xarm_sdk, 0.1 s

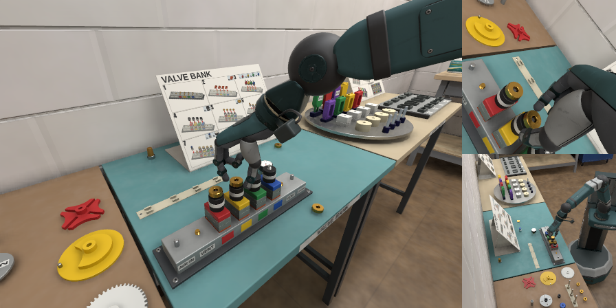R 522 -392 119, 0 0 -100, 75 -66 0, 19, tips 15 23 125, 15 70 126, 6 44 74. Base. Camera 600 -55 360, -17 -86 -47, -98 21 -2
arm.set_servo_cartesian([522.5, -392.0, 119.1, 179.8, 0.0, 48.3])
arm.set_gripper_position(166)
arm.move_thumb(15.1, 23.3, 124.6)
arm.move_index(15.3, 70.3, 125.5)
arm.move_middle(6.3, 43.8, 74.2)
base.move(0.0, 0.0, 0.0)

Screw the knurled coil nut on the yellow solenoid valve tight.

arm.set_servo_cartesian([523.9, -393.7, 118.0, 179.8, 0.1, 48.3])
arm.set_gripper_position(171)
arm.move_thumb(15.2, 22.8, 124.6)
arm.move_index(15.2, 70.5, 125.5)
arm.move_middle(6.3, 43.8, 74.3)
